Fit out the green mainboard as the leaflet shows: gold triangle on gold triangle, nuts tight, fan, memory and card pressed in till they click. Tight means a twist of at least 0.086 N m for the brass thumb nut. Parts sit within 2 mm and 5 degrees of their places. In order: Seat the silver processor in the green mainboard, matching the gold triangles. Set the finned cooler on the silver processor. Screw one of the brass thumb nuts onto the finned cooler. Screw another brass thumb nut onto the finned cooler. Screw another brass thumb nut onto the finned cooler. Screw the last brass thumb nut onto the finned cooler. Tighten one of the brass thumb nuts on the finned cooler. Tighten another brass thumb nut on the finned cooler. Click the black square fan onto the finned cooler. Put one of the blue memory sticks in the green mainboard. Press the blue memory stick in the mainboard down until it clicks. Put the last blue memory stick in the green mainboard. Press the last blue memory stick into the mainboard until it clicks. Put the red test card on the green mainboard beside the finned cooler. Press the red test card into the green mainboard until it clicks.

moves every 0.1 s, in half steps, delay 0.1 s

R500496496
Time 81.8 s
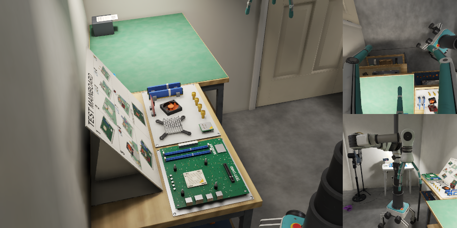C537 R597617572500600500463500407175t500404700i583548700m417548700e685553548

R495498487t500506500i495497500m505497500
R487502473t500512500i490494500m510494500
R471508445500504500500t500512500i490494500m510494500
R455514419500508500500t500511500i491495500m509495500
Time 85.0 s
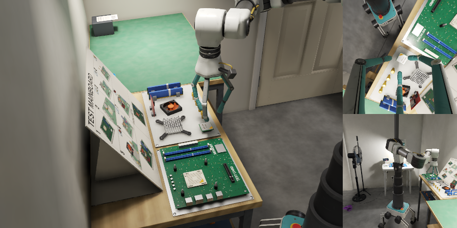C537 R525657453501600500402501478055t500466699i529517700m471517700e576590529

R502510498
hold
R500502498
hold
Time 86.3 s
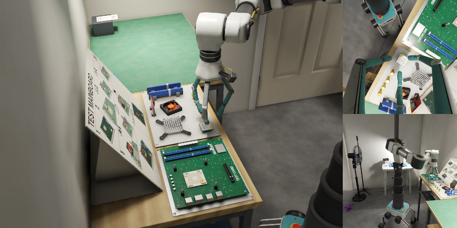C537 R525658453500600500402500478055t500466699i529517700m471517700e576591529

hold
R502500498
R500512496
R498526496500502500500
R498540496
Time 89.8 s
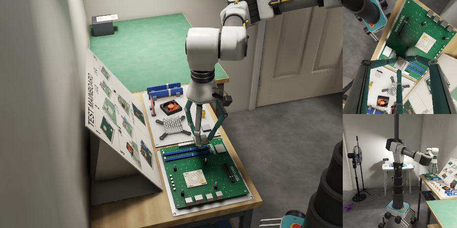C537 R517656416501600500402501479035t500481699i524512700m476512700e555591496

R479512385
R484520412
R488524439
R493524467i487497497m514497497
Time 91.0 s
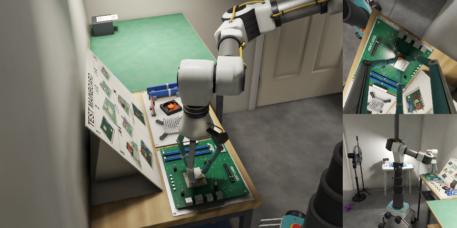C537 R512663396500600500402500478035t500481699i524512700m476512700e551594479

hold
R502500500500502500500
R502502500
R502506500
R502508498
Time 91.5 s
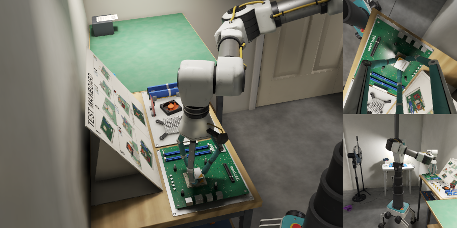C537 R512663396500600500402500479035t500481699i524512700m476512700e551595479

R502510498
R502510498t500503499i486497497
R502508498
R500506498e498496500
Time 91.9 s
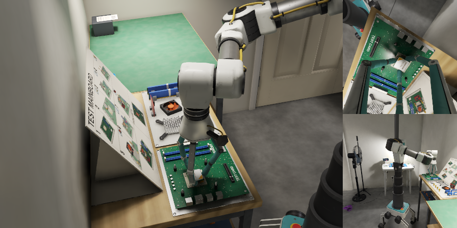C537 R512665396500600500402500479036t500481699i524512700m476512700e551596479

R500504498
hold
hold
hold
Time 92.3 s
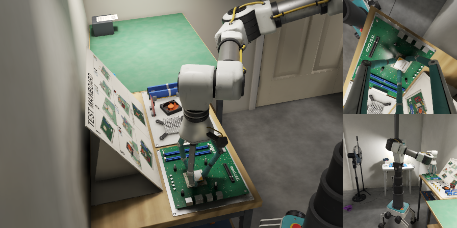C537 R512666396500600500402500479036t500481699i524512700m476512700e551595479

R502498498t500502500i489498498m510497498
Rt500501500i496499500m503499500
Rt500499500i501500500m499500500
Rt500499500i501500500m499501500
Rt500498500i502501500m499501500
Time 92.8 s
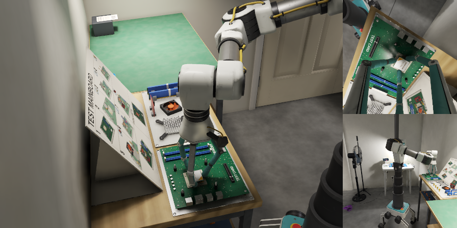C537 R512666396500600500402500479037t500481699i525513700m475513700e551595480

Rt500497500m498501500
Rt500492500i505503500m496503500
Rt500489500i507506499m494505499
Ri507506499m496504499
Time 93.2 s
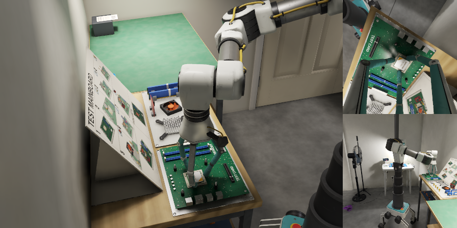C537 R512666396500600500402500479048t500474699i529515700m471515700e551595480

Ri501502499m499502499
Rt500498500i497499500m502499500
Ri496498500
hold
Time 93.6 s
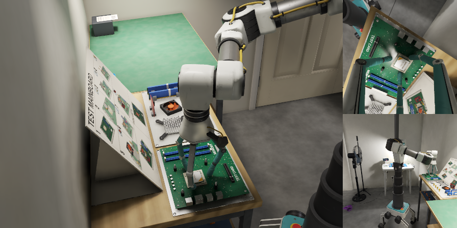C537 R512666396500600500402500479057t500467699i531518699m469518699e551595480

hold
hold
R500486498
R502474498t500502500i498499500m502499500
R508466499t500504500i496497500m504498500
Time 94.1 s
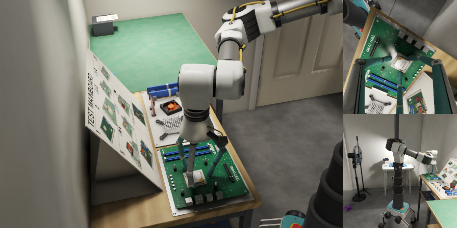C537 R512665396500600500402500479054t500467699i529517699m471517699e551595480

R516468502m504498500
R526476504t500504500i496498500m504498500
R533486507t500504500i496498500m504498500
R532500505500498500500t500504500i496498500m504498500
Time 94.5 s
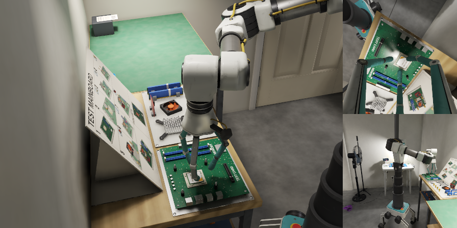C537 R515660397500600500402500479043t500472699i524514699m476514699e551593481

R526510504t500504500i496498500m504498500
R516514502t500504500i496498500m504498500
R508512499t500504500i496498500m504498500
R502508498t500504500i496498500m504498500
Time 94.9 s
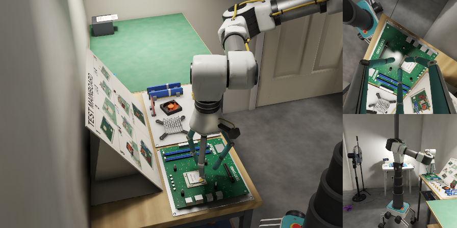C537 R519662398500600500402500478030t500478699i518511699m481511699e552595483

R500506498t500504500i496498500m504498500
Rt500504500i496498500m504498500
Rt500504500i496498500m504498500
Rt500504500i496497500m504497500
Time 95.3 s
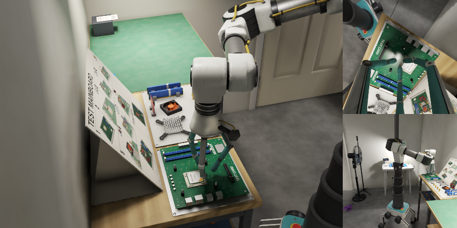C537 R519663398500600500402500478019t500483699i513508699m487508699e552595483

Rt500504500i496497500m504497500
Rt500504500i496498500m504497500
Rt500504500i496498500m504498500
Rt500504500i496498500m504498500
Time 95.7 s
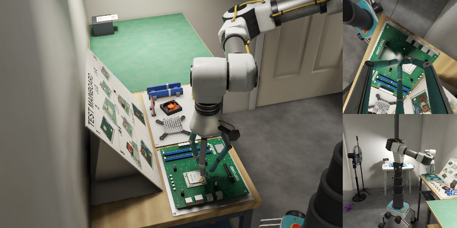C537 R519663398500600500402500478008t500489699i508505699m492505699e552595483

Rt500504500i496498500m504498500
Rt500504500i496498500m504498500
Rt500504500i496497500m504498500
Rt500504501
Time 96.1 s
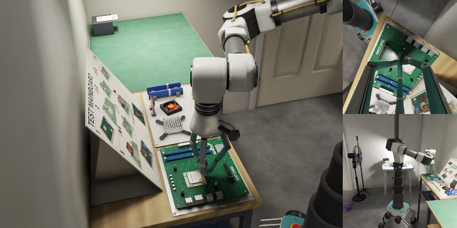C537 R519663398500600500402500478000t500493699i505503700m495503700e552595483

Rt500504500
Rt500505498i493496497m508496497
Rt500505498i491495497m509495497
Rt500505498
R502506496i492495497
R502514496
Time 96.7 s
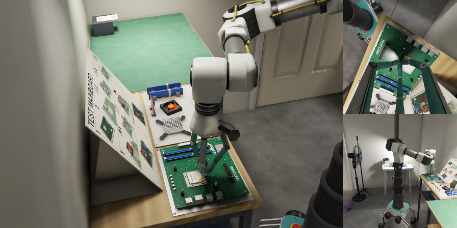C537 R519663398500600500402500478000t500494700i505503701m495503701e552595483

R500516496
R498514498
R496508498
R496504496m507495497
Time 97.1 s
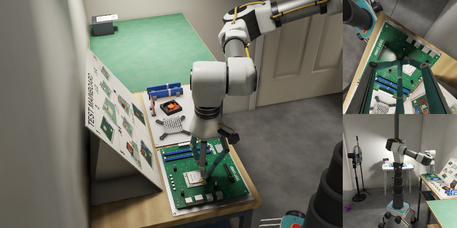C537 R518665398500600500402500478000t500494700i505503701m495503701e552597483

R496500496
R496498496t500505498i493496497
hold
hold
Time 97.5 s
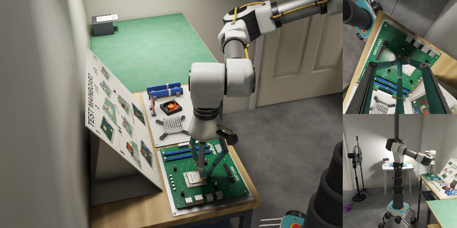C537 R518665397500600500402500478000t500494700i505502700m495502701e552597483

hold
R502490498
R502480498t500504498m507497497
R494472495t500497499i501500498m499501498
R486470495t500483500i515508499m486509499
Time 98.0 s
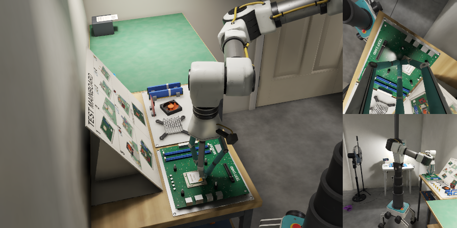C537 R518664397500600500402500478000t500494700i505502700m495502701e552596483

R483476492t500475501i524514500m477514500
R485482493t500479500m479512500
R488490495i511507500
Ri503502500
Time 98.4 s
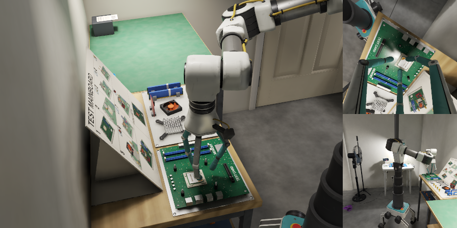C537 R515660397500600500402500478047t500469700i526514700m474515700e551594481

R496496498
hold
hold
hold
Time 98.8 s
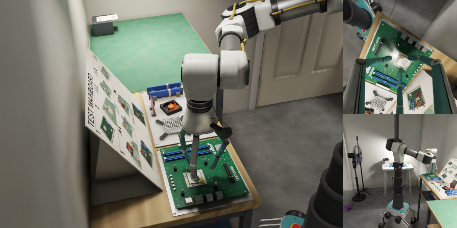C537 R514660397500600500402500478054t500467699i529516700m471517699e551593481

hold
R500484500
R497472508t500497500i502502499m498502500
R489470535t500491500i507505499m493504500
R480480564t500488500i511506500m490506500
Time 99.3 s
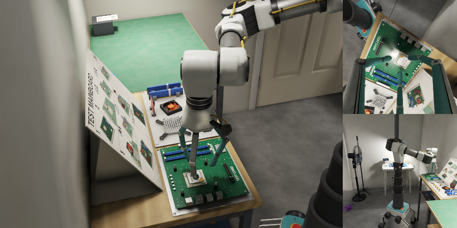C537 R513656398500600500402500478061t500462699i532519699m468519699e550592482

R471490598500502500500e515486574
R467494615i504502500e522486586
R464498625500504498500
R462498627
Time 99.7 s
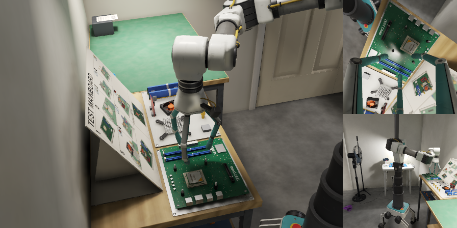C537 R509655413500600500402500479079t500454699i540523699m461523699e553590492

R462498629502504500500
R460498627
R462498625
R463500619500502500500
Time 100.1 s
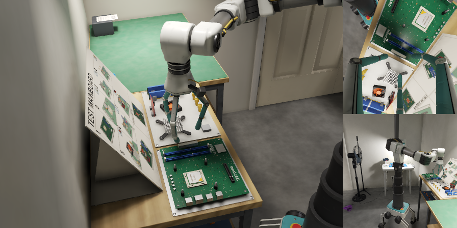C537 R501655438500600500402500481079t500454699i540523699m461523699e560588509

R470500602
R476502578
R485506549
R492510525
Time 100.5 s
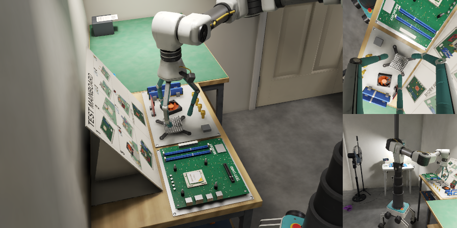C537 R497656453500600499402500481079t500454699i540523699m461523699e564588516

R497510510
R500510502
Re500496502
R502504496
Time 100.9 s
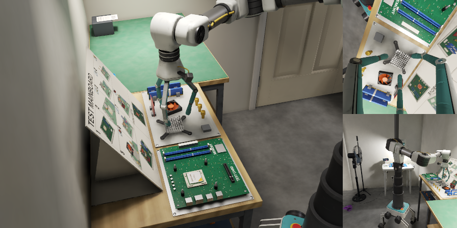C537 R496658455500600499402500481079t500454699i540523699m461523699e564588516

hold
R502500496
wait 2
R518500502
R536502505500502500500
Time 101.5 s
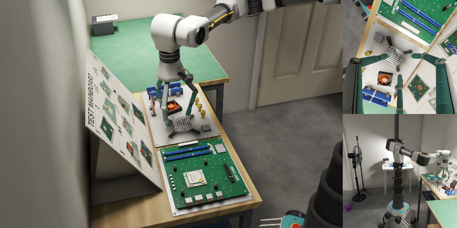C537 R496658455500600500402500481079t500454699i540523699m461523699e564588517

R544516506
R540528506
R526534502
R512532499
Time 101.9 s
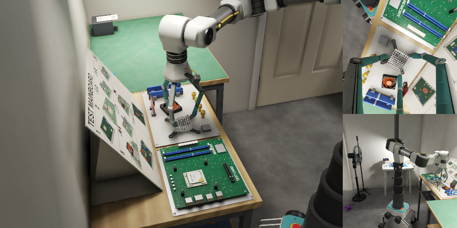C537 R502661456500600499402500482079t500454699i540523699m461523699e568590520

R504520498
R500512496
hold
hold
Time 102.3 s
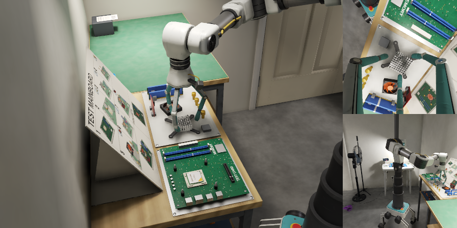C537 R504665456500600499402500482079t500454699i540523699m461523699e569592521

hold
Rt500503500i498499500m502499500
Rt500508500i493496500m507496500
Rt500512500i490494500m510494500
Rt500512500i490494500m510494500
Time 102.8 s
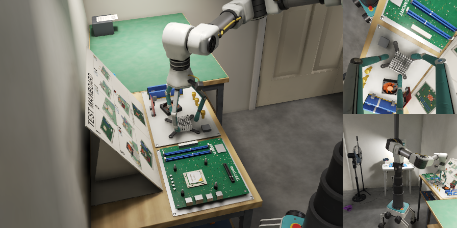C537 R504666456500600499402500482068t500460699i536520699m465521699e569592520

Rt500511500i500501500m499501500
Rt500506500
Rt500503499i491496498m510496498
Rt500505498i481489496m517490497
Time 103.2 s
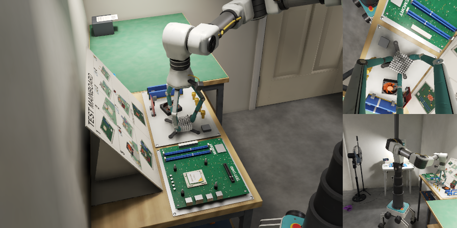C537 R504666456500600499402500482060t500471699i534520700m465520699e569592520

R502496498t500512496i477487495m522487495
R502480498i478491495m521491495
R502462496
R501442486
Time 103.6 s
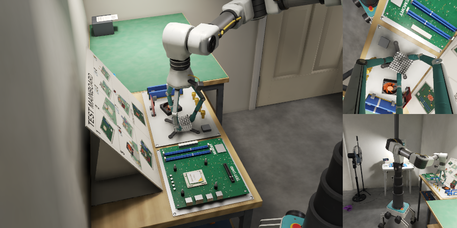C537 R504664456500600499402500482055t500472698i532517699m467517699e569591521

R505430472t500510498m522492495
R509434447
R512444421
R516464395e457486444
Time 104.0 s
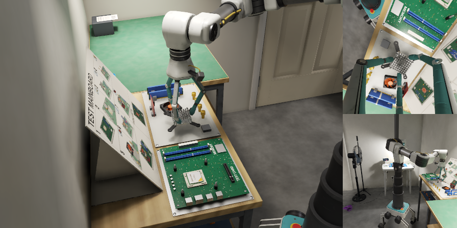C537 R504655453500600499402500482055t500473698i532517699m467517699e567588520

R518478377502498500500e452492429
R521490367502496500500e453496421
R523496366
R521496365500496500500
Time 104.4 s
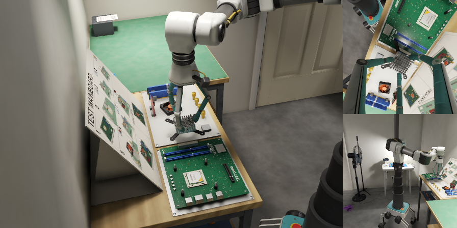C537 R507651431500600500402500481055t500473698i532517699m467517699e557586505

R521496365498496500500
R521498367498496500500i478492495m523493495
R520502375
R516506397
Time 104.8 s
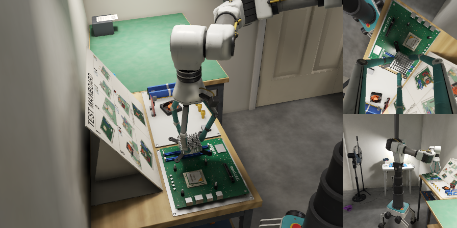C537 R510651412501600500402501479055t500473698i532517699m467518699e552587492

R514508421500498502500
R509510451
R507512473
R503512488
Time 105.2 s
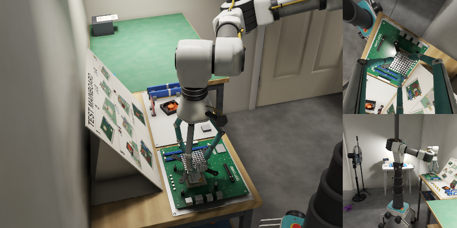C537 R512653397500600500402500478055t500473698i533517699m467518699e549589480

R502510496
R500506498
Rt500508499i477493495
R502500498
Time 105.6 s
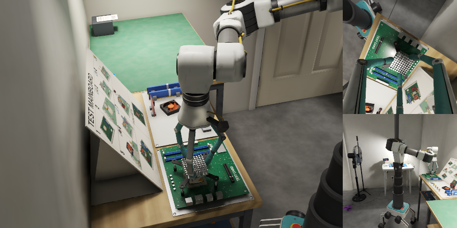C537 R512655396500600500402500478055t500473698i533517699m467518699e549590480

R502500498
hold
hold
hold
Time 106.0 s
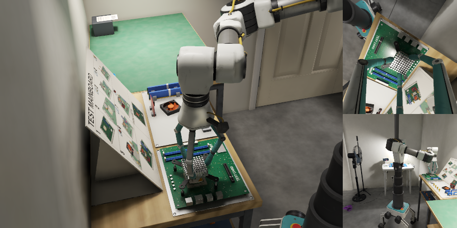C537 R512655396500600500402500478055t500473698i532517699m467518699e549590480

R502500500
R502504500
R502510500
R502516498
R502522498
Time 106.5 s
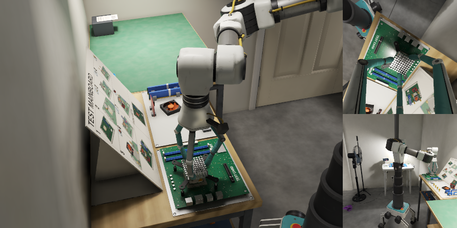C537 R512656396500600500402500478055t500473698i532517699m467518699e550590480

R502524498
R502520498
R500512498
hold
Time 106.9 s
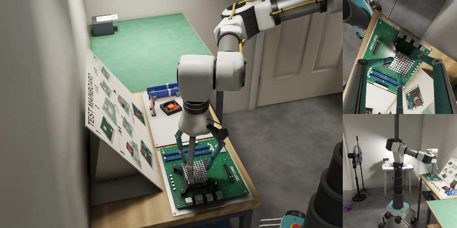C537 R512661396500600500402500478055t500473699i532517699m467518699e550593480

R502500498
Rt500507498i476494494m524493494
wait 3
Rt500505499i482495497m518495497
R500498498t500502500i494498499m506498499
Rt500499500i501500500m499500500
Rt500499500i501501500m499501500
Rt500498500i501501500m499501500
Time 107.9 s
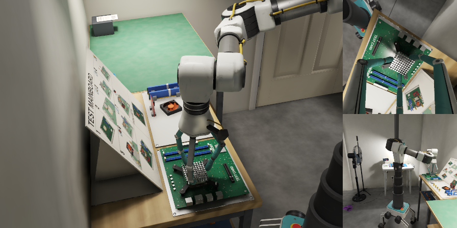C537 R512661396500600500402500478059t500471699i535519699m465519699e550593480

Rt500498500i501501500m499501500
Rt500493500i504503500m496503500
Rt500487500i506505500m493505500
Rt500489501m495503500
Ri501501500m499501500
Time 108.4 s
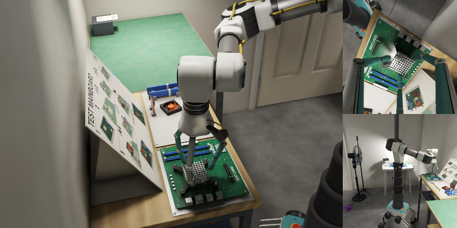C537 R512661396500600500402500478075t500460699i539522699m460523699e550593480

Rt500498500i498499500m502499500
Rt500499500m503499500
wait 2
R502480498
R502464502t500503500i498499500m502499500
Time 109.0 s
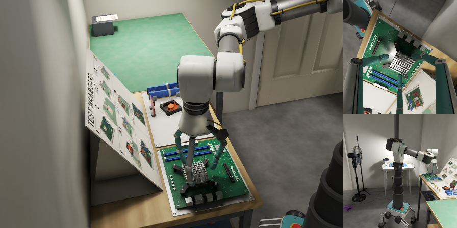C537 R512660396500600500402500478075t500456699i539522699m462522699e550593480

R505458527t500508500i493496500m507496500e497476528
R509468555500494500500t500512500i490494500m510494500
R512482588500468498500t500512500i490494500m510494500
R514490610500436498500t500512500i490494500m510494500
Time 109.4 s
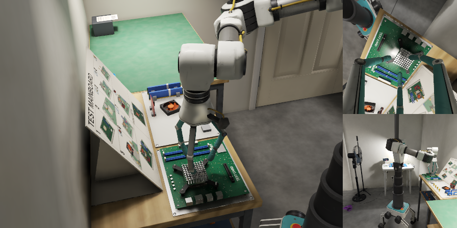C537 R513655404500600500404500473052t500469699i529516699m472516699e551589487

R515494616500406500500t500512500i490494500m510494500
R517498614502388500500t500505500i491495500m509495500
R516498608502378500500t500504500i496498500m504498500
R514498606502374498500t500503499i498499499m502499499
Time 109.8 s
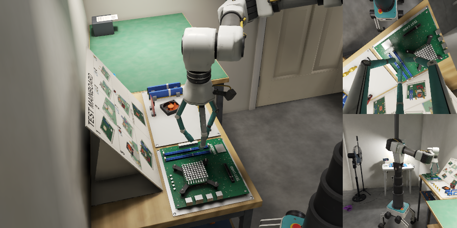C537 R516654423500600500435499424029t500479699i518510699m482510699e557586505

R514498606502374498500t500508498i492496497m507496497e544466589
R514500604502374498500t500502499i497498499m503498499e548466587
R514498606500374500500t500505499i492495498m508495498
R514498606500376500500t500496501i504502502m496502502
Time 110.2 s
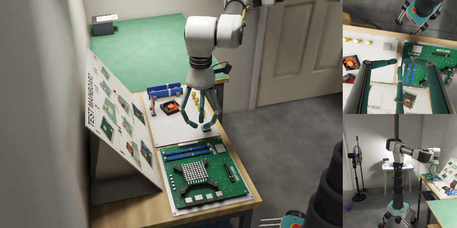C537 R517654439500600500492500400018t500484698i513508698m487508698e563582516

R515500612500388500500t500496502
R515502614502404500500
R514506602502436500500
R512508584502466498500
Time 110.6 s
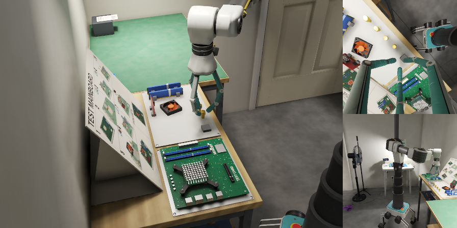C537 R520655460499600500556500417026t500481700i517509699m483510699e576578533

R509514553
R505516529
R503516510
R500510502
